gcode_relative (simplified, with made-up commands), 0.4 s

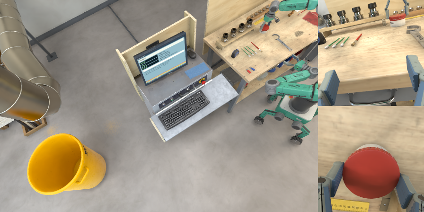R 678 -246 142, 0 0 -100, 44 90 0, 76. L 359 -1 128, 95 -29 -8, -29 -96 0, 94. Base. Camera 471 1408 1545, 36 -27 -89, -79 -60 -14

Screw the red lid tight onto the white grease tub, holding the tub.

T1 G91 G1 X-0.1 Y0.4 Z3.8 A0.0 B0.0 C0.0 S99.7
